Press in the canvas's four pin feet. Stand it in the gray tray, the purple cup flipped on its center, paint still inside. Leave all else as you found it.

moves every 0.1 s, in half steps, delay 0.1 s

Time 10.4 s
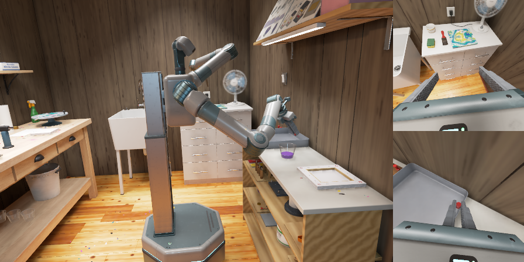C514 R645600604559577523537500407015e564588528 L505539807517572568598486490128e560471714

R507498367500522500500
R507498367500522500500
R508498365500522500500
R508498365500522500500
R506498365498522499500
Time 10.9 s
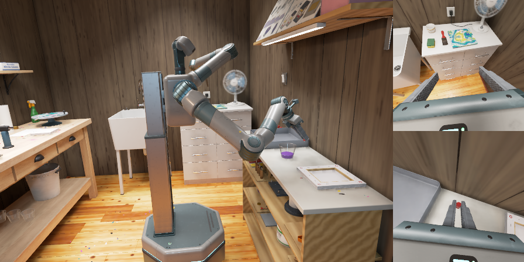C514 R647600576562577514522501402015e555587512 L505539807517572568598486490128e560471714

R505500367498522499500
R505498367498522499500
R507498367500522500500
R507498367500522500500
R507502367500522500500
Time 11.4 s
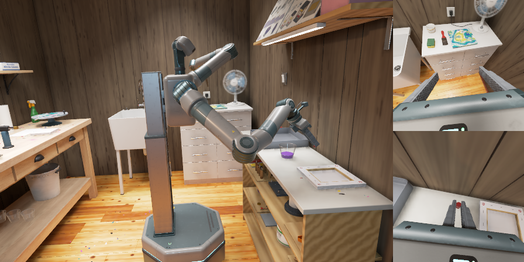C514 R648600547563577504506500400015e546583497 L505539807517572568598486490128e560471714

R506514371498522499500
R504524383498520499500
R504526415498516499500
R501520448500508500500
R499510478500504500500
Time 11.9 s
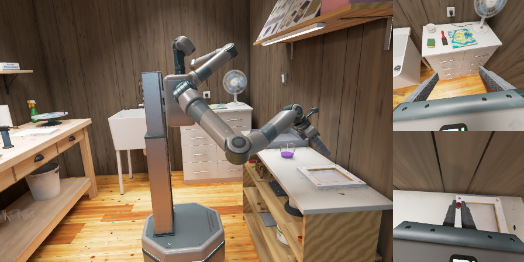C514 R649605522563578495492500400015e537580488 L505539806517572568598486490128e560471714

hold
hold
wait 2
R499498502
R499498504
hold
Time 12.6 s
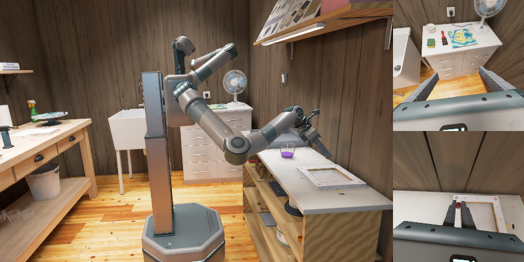C514 R650606521563578494491500400015e536580487 L505539806517572568599486490128e560471714

hold
hold
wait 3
R508500501
R518504502
R539512503
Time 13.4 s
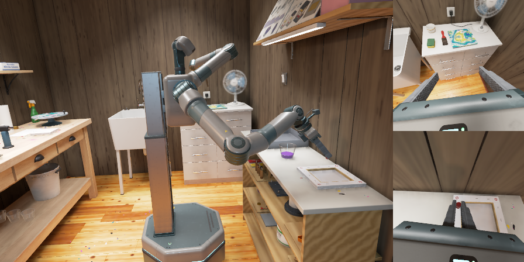C514 R650606521563578494491500400015e536580487 L505539807517572568598486490128e560471714

R556518504
R556522504
R545524505
R525522502
R510522501
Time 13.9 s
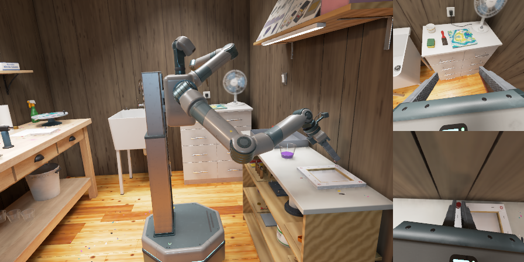C514 R661611522562578494491500400015e543581493 L505539807517572568599486490128e560471714

R500522500
R498526499
R498526499
R497526501
R497532501
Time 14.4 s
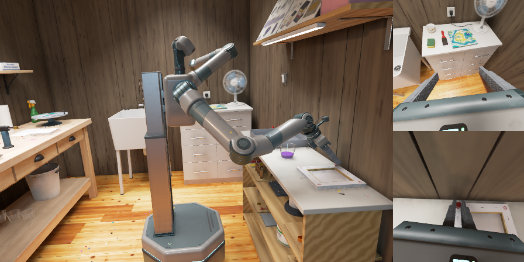C514 R661615522563577494491500400015e542583495 L505539807517572568598486490128e560471714

R497538501
R497538501
R497536501
R497528501
R497516501
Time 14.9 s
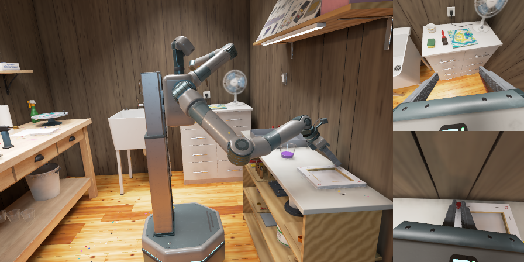C514 R662616522565575494491500400015e541585495 L505539807517572568598485490128e560471713

R497504501
R497494501
R497492501
hold
hold
